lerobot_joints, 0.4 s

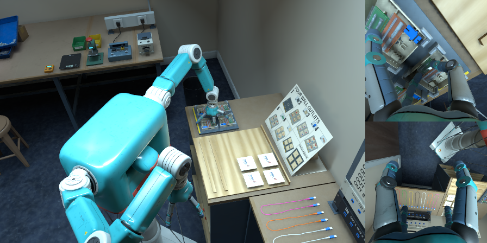R joints 96 53 -49 103 113 -115 -11, 382 -172 1314, 0 0 -100, 0 100 0, 126, tips 0 -73 123, 72 0 123, 0 72 123, -72 0 123. L joints -8 105 -62 98 -69 20 -71, 125 649 861, 0 0 -100, 60 -80 0, 27, tips 0 20 122, 93 0 110, 0 -21 122, -92 0 111. Torso joints 567. Base. Camera 682 -598 2170, -38 62 -69, 88 47 -7
{"right_j1.pos": 96.0, "right_j2.pos": 52.9, "right_j3.pos": -49.2, "right_j4.pos": 103.0, "right_j5.pos": 112.9, "right_j6.pos": -114.5, "right_j7.pos": -11.4, "right_grip.pos": 100, "right_thumb_x.pos": 0.0, "right_thumb_y.pos": -72.6, "right_thumb_z.pos": 123.2, "right_index_x.pos": 72.4, "right_index_y.pos": 0.0, "right_index_z.pos": 123.3, "right_middle_x.pos": 0.0, "right_middle_y.pos": 72.4, "right_middle_z.pos": 123.3, "right_ring_x.pos": -72.4, "right_ring_y.pos": 0.0, "right_ring_z.pos": 123.3, "left_j1.pos": -8.0, "left_j2.pos": 105.2, "left_j3.pos": -62.1, "left_j4.pos": 98.4, "left_j5.pos": -68.6, "left_j6.pos": 20.4, "left_j7.pos": -70.5, "left_grip.pos": 21, "left_thumb_x.pos": 0.0, "left_thumb_y.pos": 19.6, "left_thumb_z.pos": 122.2, "left_index_x.pos": 93.3, "left_index_y.pos": 0.0, "left_index_z.pos": 110.1, "left_middle_x.pos": 0.0, "left_middle_y.pos": -20.6, "left_middle_z.pos": 122.0, "left_ring_x.pos": -92.4, "left_ring_y.pos": 0.0, "left_ring_z.pos": 111.4, "t1.pos": 567.2, "forward.pos": 0.0, "left.pos": 0.0, "turn_left.pos": 0.0}

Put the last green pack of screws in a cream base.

{"right_j1.pos": 96.0, "right_j2.pos": 52.9, "right_j3.pos": -49.2, "right_j4.pos": 103.0, "right_j5.pos": 112.9, "right_j6.pos": -114.5, "right_j7.pos": -11.4, "right_grip.pos": 100, "right_thumb_x.pos": 0.0, "right_thumb_y.pos": -72.5, "right_thumb_z.pos": 123.2, "right_index_x.pos": 72.3, "right_index_y.pos": 0.0, "right_index_z.pos": 123.3, "right_middle_x.pos": 0.0, "right_middle_y.pos": 72.3, "right_middle_z.pos": 123.3, "right_ring_x.pos": -72.3, "right_ring_y.pos": 0.0, "right_ring_z.pos": 123.3, "left_j1.pos": -8.1, "left_j2.pos": 105.1, "left_j3.pos": -62.1, "left_j4.pos": 98.4, "left_j5.pos": -68.7, "left_j6.pos": 20.3, "left_j7.pos": -70.5, "left_grip.pos": 27, "left_thumb_x.pos": 0.0, "left_thumb_y.pos": 24.1, "left_thumb_z.pos": 121.2, "left_index_x.pos": 96.3, "left_index_y.pos": 0.0, "left_index_z.pos": 107.1, "left_middle_x.pos": 0.0, "left_middle_y.pos": -23.6, "left_middle_z.pos": 121.0, "left_ring_x.pos": -97.4, "left_ring_y.pos": 0.0, "left_ring_z.pos": 106.4, "t1.pos": 567.2, "forward.pos": 0.0, "left.pos": 0.1, "turn_left.pos": 0.0}
